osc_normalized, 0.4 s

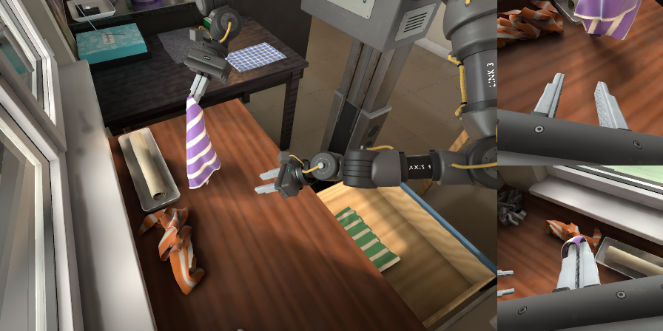R 603 1 1168, 70 38 -60, 55 -83 12, 2. L 508 199 962, 54 -58 -61, -74 -67 -2, 41. Camera 783 602 1606, -32 -57 -76, -86 51 -1

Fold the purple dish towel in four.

[0.076, 0.045, -0.006, 0.074, -0.087, -0.385, 1.00, -0.038, -0.101, -0.009, -0.017, -0.019, 0.318, 0.25]
